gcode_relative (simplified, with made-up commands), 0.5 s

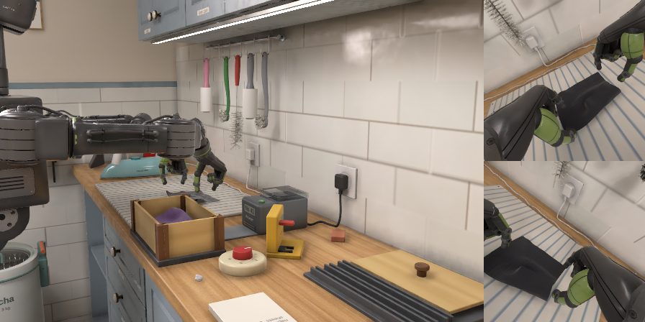R 609 66 66, -10 23 -97, 99 12 -8, 32, tips 15 15 124, 15 79 126, 6 44 73, -10 40 65, -21 39 58. L 569 219 67, -11 -23 -97, -99 10 9, 32, tips 15 -14 124, 15 -78 125, 6 -43 73, -10 -40 65, -21 -39 59. Base. Camera -102 -1233 406, 54 83 -17, 84 -55 -1

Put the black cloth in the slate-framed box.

T1 G91 G1 X-1.3 Y6.9 Z7.0 A0.2 B-1.2 C-6.3 S25.1
T1 M100 (thumb) -0.1 1.4 0.8
T1 M100 (index) 0.0 -2.3 0.8
T1 M100 (middle) -0.3 -0.1 0.9
T1 M100 (ring) 0.3 -0.1 1.0
T1 M100 (little) -0.8 0.2 2.5
T2 G91 G1 X16.1 Y-0.9 Z6.6 A-0.1 B-1.2 C1.2 S26.8
T2 M100 (thumb) -0.1 -5.0 0.0
T2 M100 (index) 0.0 4.1 0.2
T2 M100 (middle) 0.0 0.1 -0.9
T2 M100 (ring) 0.8 -0.3 0.4
T2 M100 (little) -0.4 0.0 0.6
